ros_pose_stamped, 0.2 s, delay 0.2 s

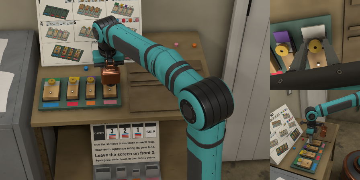R 652 109 54, 0 0 -100, -23 -97 0, 34. Camera -591 485 1211, 68 -26 -69, -37 -93 -1
pose: {position: {x: 0.6520, y: 0.1086, z: 0.0538}, orientation: {x: -0.993, y: 0.116, z: -0.002, w: 0.002}}
gripper: {position: 0.0342}

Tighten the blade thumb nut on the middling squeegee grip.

pose: {position: {x: 0.6518, y: 0.1085, z: 0.0536}, orientation: {x: -0.993, y: 0.115, z: -0.002, w: -0.002}}
gripper: {position: 0.0002}
